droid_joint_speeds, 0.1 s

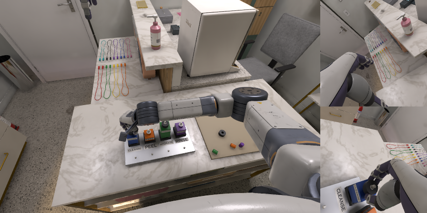R joints 64 25 -90 109 36 -62 51, 466 47 123, -1 0 -100, 75 66 -1, 26, tips 15 26 124, 24 67 125, 6 66 125, -10 42 56, -22 42 51. L joints 106 21 -65 78 66 -102 51, 620 80 560, 0 0 -100, -100 0 0, 96, tips 15 12 123, 21 -106 124, 4 -106 125, -13 -107 122, -28 -104 102. Torso joints 802. Base. Camera 125 -16 688, 62 -13 -77, -20 -98 0

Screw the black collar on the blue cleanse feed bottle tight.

[-0.41, -0.55, 0.25, -0.13, -0.74, -1.63, 1.66, 0.89, 0.000, 0.000, 0.000, 0.000, 0.000, 0.000, 0.000, 0.000, 0.000, 0.000, 0.000, 0.000, 0.000, 0.000, 0.000, 0.00, -0.01, 0.00, -0.01, 0.00, 0.00, 0.00, 0.00, 0.000, 0.000, 0.000, 0.000, 0.000, 0.000, 0.000, 0.000, 0.000, 0.000, 0.000, 0.000, 0.000, 0.000, 0.000, 0.000, 0.000, 0.000, 0.00]
